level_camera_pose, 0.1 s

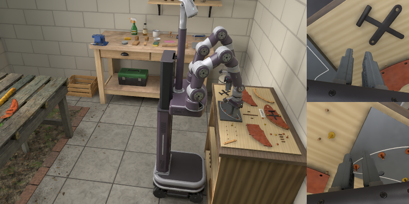R 575 1027 1491, 1 100 1, -45 0 89, 20. L 620 1008 1826, 0 100 0, 75 0 66, 20. Base. Camera 1097, 0 53 85, 100 -1 0
R644757623501600501455500589020 L655752707500600500575500566020 B500500500

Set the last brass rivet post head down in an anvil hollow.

R643758612501600500450500586020 L655752706
